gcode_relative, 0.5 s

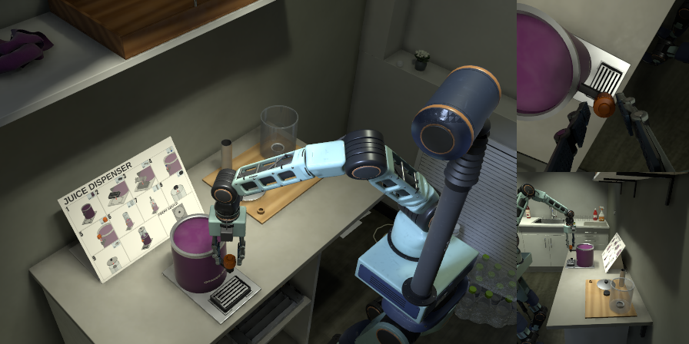R 359 410 999, 1 -1 -100, -71 -70 0, 47. Base. Camera -401 1051 2245, 52 -52 -68, -69 -72 2

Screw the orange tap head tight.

G91 G1 X0.1 Y-0.2 Z-0.3 A0.0 B0.2 C58.6 S46.8
